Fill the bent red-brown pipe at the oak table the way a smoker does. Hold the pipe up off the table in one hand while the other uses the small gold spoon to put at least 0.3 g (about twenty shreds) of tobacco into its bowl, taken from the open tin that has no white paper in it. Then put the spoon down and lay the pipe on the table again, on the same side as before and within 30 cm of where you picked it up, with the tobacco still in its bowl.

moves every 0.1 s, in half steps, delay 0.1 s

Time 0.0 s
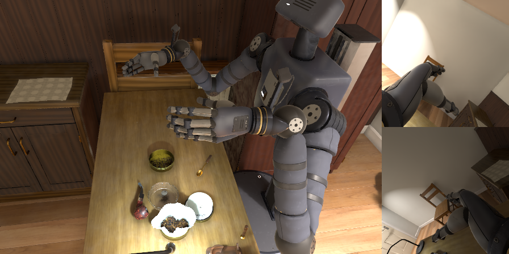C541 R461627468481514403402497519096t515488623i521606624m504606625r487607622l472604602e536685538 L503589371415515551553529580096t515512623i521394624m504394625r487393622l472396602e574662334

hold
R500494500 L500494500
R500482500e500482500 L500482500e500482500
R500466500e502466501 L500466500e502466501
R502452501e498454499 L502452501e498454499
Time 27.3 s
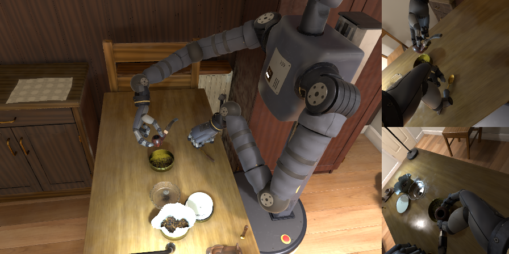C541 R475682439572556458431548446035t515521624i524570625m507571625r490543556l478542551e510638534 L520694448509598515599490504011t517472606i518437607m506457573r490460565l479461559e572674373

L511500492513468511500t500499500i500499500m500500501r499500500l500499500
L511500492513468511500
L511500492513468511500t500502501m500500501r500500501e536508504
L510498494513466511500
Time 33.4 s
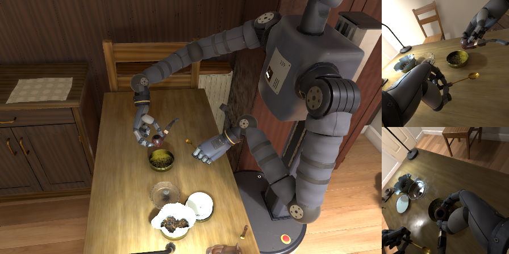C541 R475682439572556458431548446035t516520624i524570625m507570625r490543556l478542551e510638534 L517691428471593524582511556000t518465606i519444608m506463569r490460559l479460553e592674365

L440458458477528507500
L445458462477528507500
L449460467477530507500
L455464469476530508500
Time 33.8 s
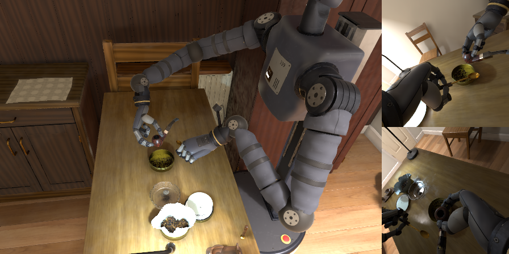C541 R475682439572556458431548446035t516520624i524570625m507570625r490543556l478542551e510638534 L503682419470594514591524535000t518465606i519444608m506463569r490460559l479460553e581666354

Rt503535488m499484494 L458466473476528508500e469454458
L460470476477528507500
L461474479477528507500
L463476480477528507500
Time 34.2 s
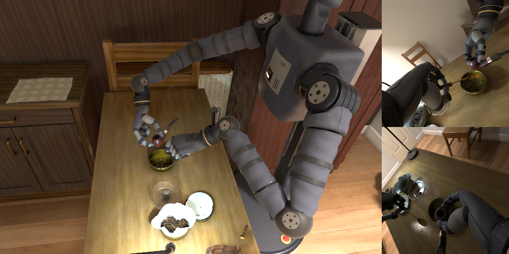C541 R475682439572556458431548446035t516520624i523570625m506570625r490543556l478542551e510638534 L494675412467594503594532509000t518465606i519444608m506463569r490460559l479460553e574657345

L468478484476528508500
L469482487476528508500
L469488490478528509500
L470490492478528509500
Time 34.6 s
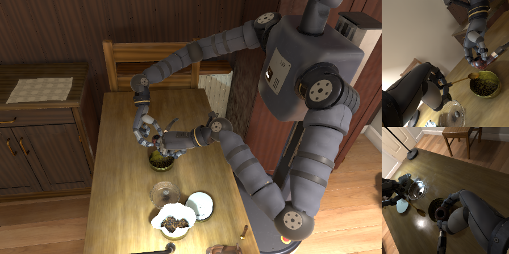C541 R475682439572556458431548446035t516520624i523570625m506571625r490543556l478542551e510638534 L486670408462592494591537483000t518465606i519444608m506463569r490460559l479460553e571649340

L471494495478528509500
Rt502535488 L472500498478528509500
L471504499477528511500
L472508502477528511500
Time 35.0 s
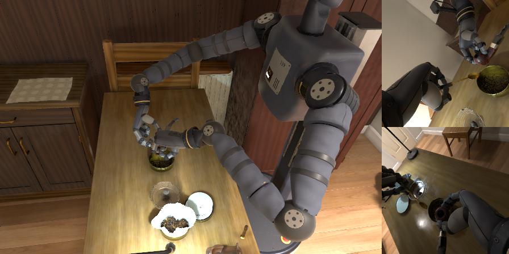C541 R475682439572556458431548446035t515521624i523570625m506571625r490543556l478542551e510638534 L479669407453588487583538458000t518465606i519444608m506463569r490460559l479460553e569644337

L476512504479526512500
L480514506481522511500
L486510506488516507500
L491506505491510505500
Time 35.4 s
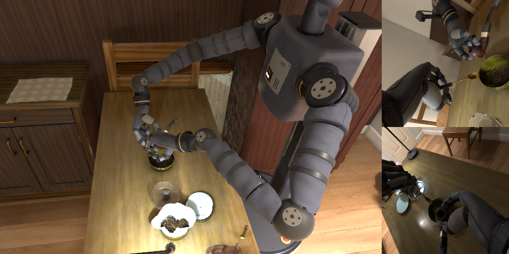C541 R475682439572556458431548446035t514521624i523570625m506571625r490543556l478542551e510638534 L473671407444581483570535437000t518465606i519444608m506463569r490460559l479460553e567641336

L495504502496506503500
hold
hold
hold
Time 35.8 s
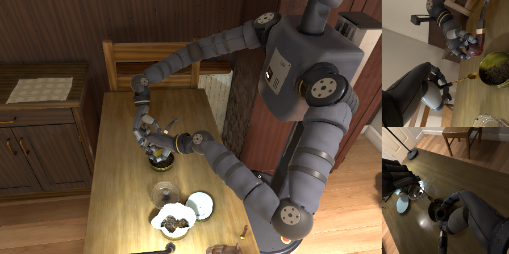C541 R475682439572556458431548446035t514521624i523570625m506571625r490543556l478542551e510638534 L472672408441579483565534432000t518465606i519444608m506463569r490460559l479460553e566641336

L508504502496494503500
L517510502496486505500
L525516503494478508500e513538520
L528520502492472512500e514546527
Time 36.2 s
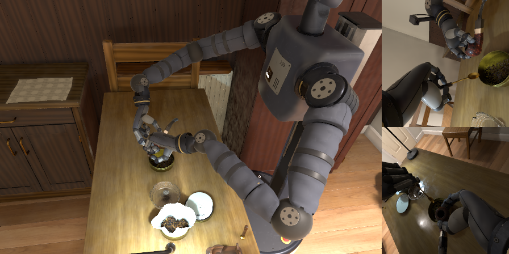C541 R475682439572556458431548446035t514521624i523570625m506571625r490543556l478542551e510638534 L473673408440578479568534435000t518465606i519444608m506463569r490460559l479460553e567644338

L523526502493476510500
L514530502494484504500
L507530503
L504528506496498498500
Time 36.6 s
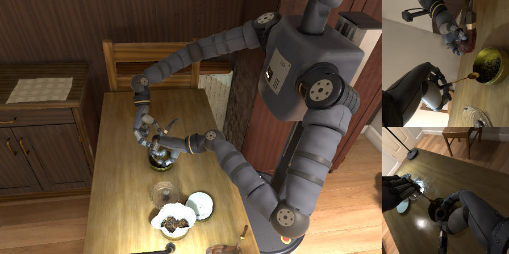C541 R475682439572556458431548446035t514521624i523570625m506571625r490543556l478542551e510638534 L478678408441573465576536445000t518465606i519444608m506463569r490460559l479460553e570652343

L506520510
L510510516
L515502520
L516500521
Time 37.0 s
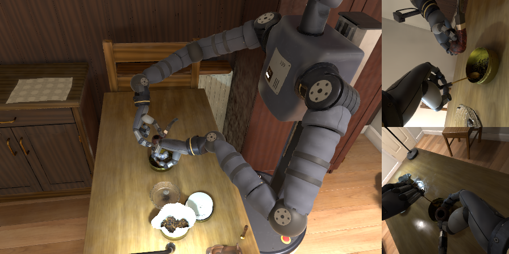C541 R475682439572556458431548446035t514521624i523570625m506571625r490543556l478542551e510638534 L479682410442573464576534445000t518465606i519444608m506463569r490460559l479460553e570655346

L516500521
L516500521
L516500523
L516500521
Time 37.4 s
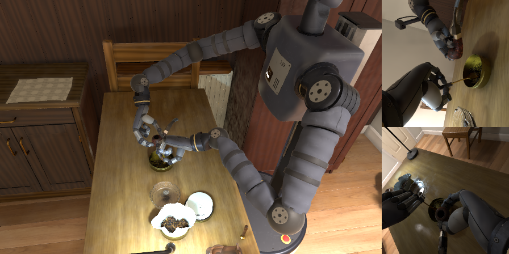C541 R475682439572556458431548446035t514521624i523570625m506571625r490543556l478542551e510638534 L483682414441573464576534445000t518465606i519444608m506463569r490460559l479460553e570658348

L516498521
L515500520
L515500520501500498500
L512502517504502495500
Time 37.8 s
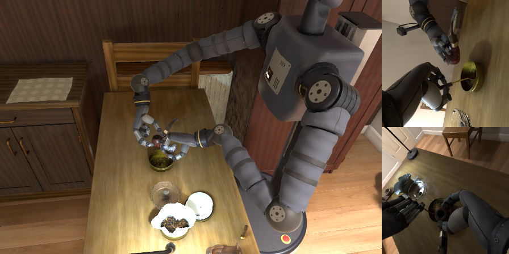C541 R475682439572556458431548446035t514521624i523570625m506571625r490543556l478542551e510638534 L486682419441573464576534445000t518465606i519444608m506463569r490460559l479460553e570660351

L502506505511504492500
L492510494518508486500
L485512486522510482500e497466465
L481512484527510480500e496462462
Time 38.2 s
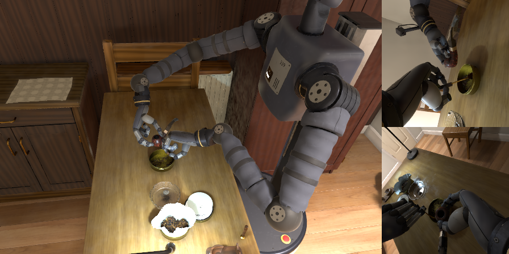C541 R475682439572556458431548446035t514521624i523570625m506571625r490543556l478542551e510638534 L487684421445578471577534445000t518465606i519444608m506463569r490460559l479460553e570659350

L481514484527510480500
L481516484527512480500
L481516484527512480500
L482518487528512478500
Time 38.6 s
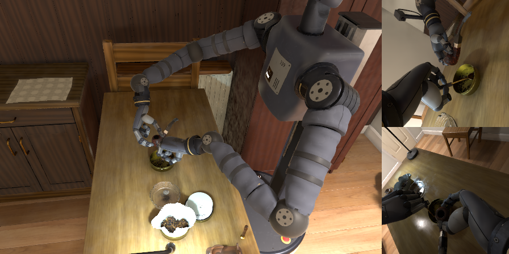C541 R475682439572556458431548446035t514521624i523570625m506571625r490543556l478542551e510638534 L483688418456590492577533446000t518465606i519444608m506463569r490460559l479460553e570652343

L483516489528512478500
L482508487527510480500
L481494484521508484500
L480478481517506488500
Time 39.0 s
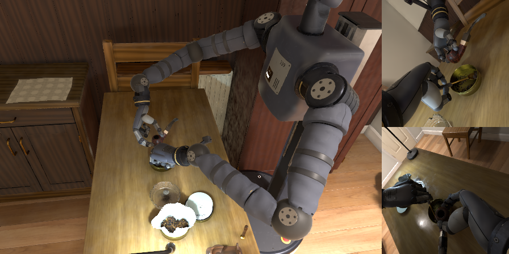C541 R475682439572556458431548446035t514521624i523570625m506571625r490543556l478542551e510638534 L480691416471595514578532446000t518465606i519444608m506463569r490460559l479460553e567644338

L478464481508504493500
L476458482503504495500
R504500497500506500500 L472454480500504496500
R506500492500514500500 L468452480498506495500
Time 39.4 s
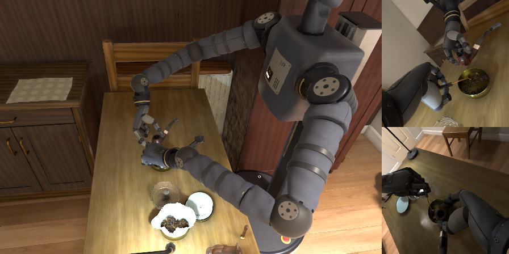C541 R475682439572556458431548446035t514521624i523570625m506571625r490543556l478542551e510638534 L475684413477595522578531445000t518465606i519444608m506463569r490460559l479460553e562634334

R512500488500522500500 L466452479495506496500
R517500484500530500500 L467452482495506496500
R519500480500536500500 L475458488496504500500e482470500
R519500478500538500500 L487462494496502505500
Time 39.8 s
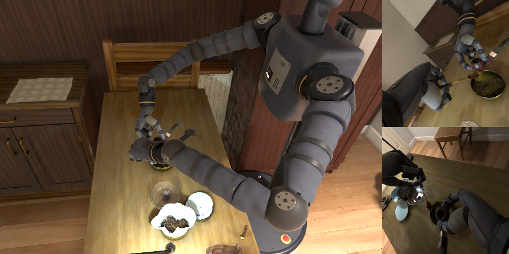C541 R477682436564556447423548458035t514521624i523570625m506571625r490543556l478542551e512639538 L468674408481596520576527441000t518465606i519444608m506463569r490460559l479460553e557626334

R519498478500536500500 L504472502496498513500
R519498480499534497500 L515478510495496520500
R514498485499526497500 L516484512496496518500
R511500490500516500500e501502503 L511488510498496513500
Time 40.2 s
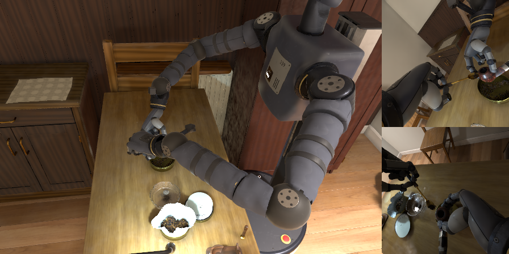C541 R480682431548555432415548479035t514521624i523570625m506571625r490543556l478542551e514640542 L467668408473595516574531441000t518465606i519444608m506463569r490460559l479460553e558624333

R504500495500508500500 L505496504501498507500
hold
hold
L502500501
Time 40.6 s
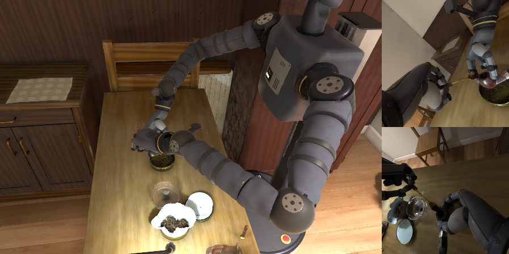C541 R481682430543555428414549486035t514521624i523570625m506571625r490543556l478542551e514640542 L469666409467593516573536442000t518465606i519444608m506463569r490460559l479460553e560625332

hold
hold
hold
hold
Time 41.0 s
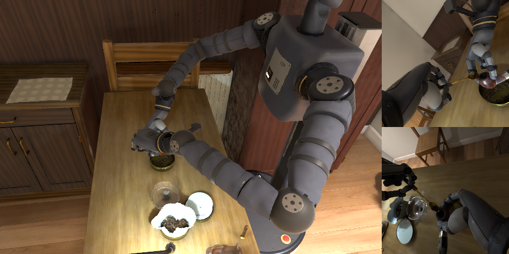C541 R482682430543555428414549486035t514521624i523570625m506571625r490543556l478542551e514640542 L469666409467593516573536442000t518465606i519444608m506463569r490460559l479460553e560625332

L505498503494498504500
L511496505489494510500
L517492511481492515500
L521488512477490520500
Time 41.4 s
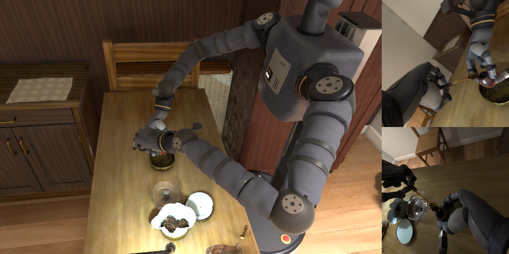C541 R481682430543555428414549486035t514521624i523570625m506571625r490543556l478542551e514640542 L470666410464592511573536442000t518465606i519444608m506463569r490460559l479460553e561627332

L521484512476488522500
L521484512473488523500
L522484515473488523500
L523486516473488523500
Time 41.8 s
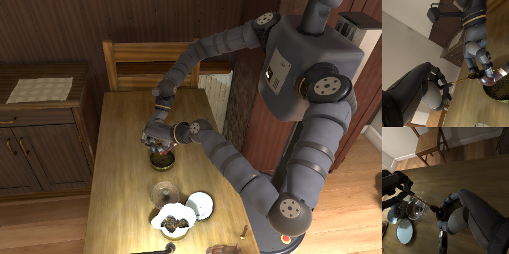C541 R482682430543555428414549486035t514521624i523570625m506571625r490543556l478542551e514640542 L474663411450586492572536441000t518465606i519444608m506463569r490460559l479460553e561633334

L523486518473488523500e484524523
L523488518473488523500
L522490519473488523500
L521492521474488521500
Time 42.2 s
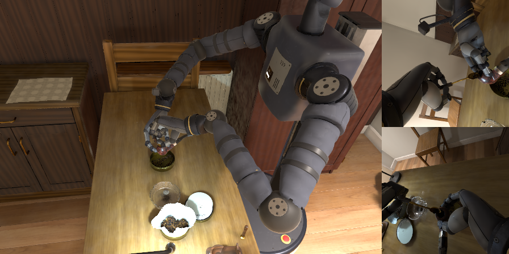C541 R482682430543555428414549486035t514521624i523570625m506571625r490543556l478542551e514640542 L478659414438573471571537441000t518465606i519444608m506463569r490460559l479460553e558639340

L521492521474488521500
L523496522473488523500
L523498522475488524500
L520498523475486524500
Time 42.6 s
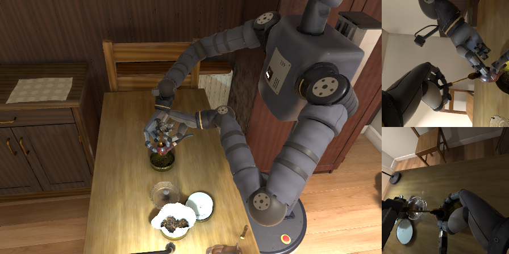C541 R482682430543555428414549486035t514521624i523570625m506571625r490543556l478542551e514640542 L482657418431555453571537440000t518465606i519444608m506463569r490460559l479460553e554646348

L520500523474486521500e477526547
L519502525474488521500
L515502520481492517500
L511502514486494511500
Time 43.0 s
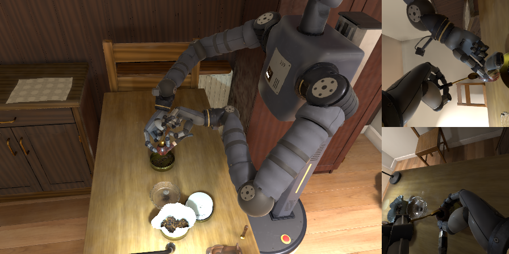C541 R482682430543555428414549486035t514521624i523570625m506571625r490543556l478542551e514640542 L487656422429533438570538440000t518465606i519444608m506463569r490460559l479460553e550652358

L506500505493496505500
L502500501
hold
hold
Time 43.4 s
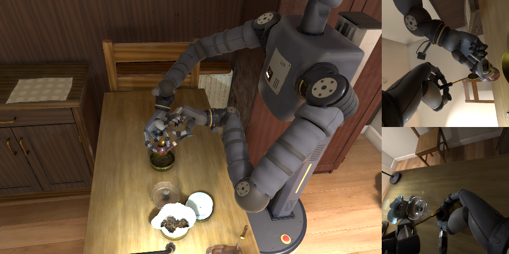C541 R482682430543555428414549486035t514521624i523570625m506571625r490543556l478542551e514640542 L488656424429525434570538439000t518465606i519444608m506463569r490460559l479460553e550654361

hold
Rt505535489
hold
L499498497501500498500
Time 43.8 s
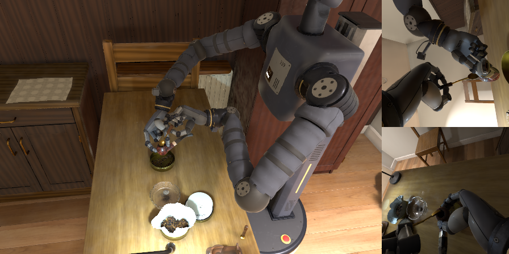C541 R482682430543555428414549486035t514521624i523570625m506571625r490543556l478542551e514640542 L488656424429525434570538439000t518465606i519444608m506463569r490460559l479460553e550654361

L496492494507500495500
L490486489513500491500
R499500502 L484484479521502484500
R498500508500498500500 L479488470526504479500
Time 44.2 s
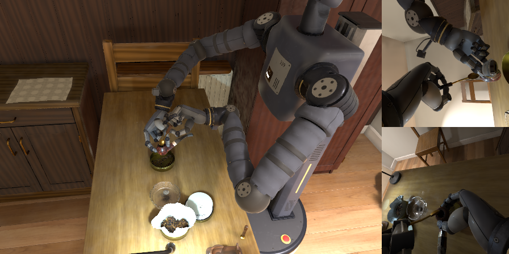C541 R482682430543555428414549486035t515520624i523570625m506571625r490543556l478542551e514640542 L487655423430531436571538441000t518465606i519444608m506463569r490460559l479460553e550653360

R498498519500492500500 L477504465528504478500
R494498530500488500500 L475524464527506480500
R491500542500484500500 L475544468524508483500
R492500545497482501500 L477558473520508485500e532486462
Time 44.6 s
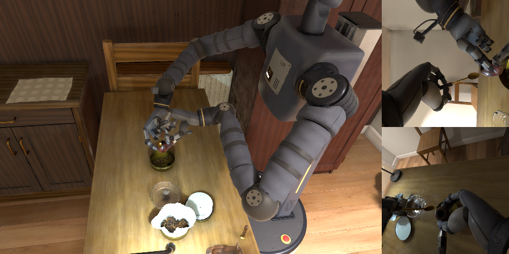C541 R481682434546555431415549482035t515520624i523570625m506571625r490543556l478542551e515639545 L482657416435554446575538446000t518465606i519444608m506463569r490460559l479460553e554650351

R494498539497484501500 L477566478520508485500e529488467
R496498527500490500500t503535488 L478566481518508486500e526492475
R498500514500494500500 L481562484514508489500
L487554489509506491500
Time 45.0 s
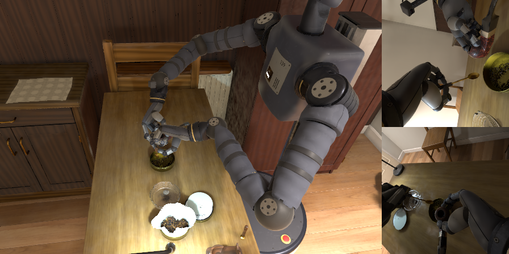C541 R480682442553555436417548472035t515520624i523570625m506571625r490543556l478542551e516637549 L477671411439568459577537447000t518465606i519444608m506463569r490460559l479460553e560647345

L493544497503502493500
L497532505498500495500
L506520512
L512510517
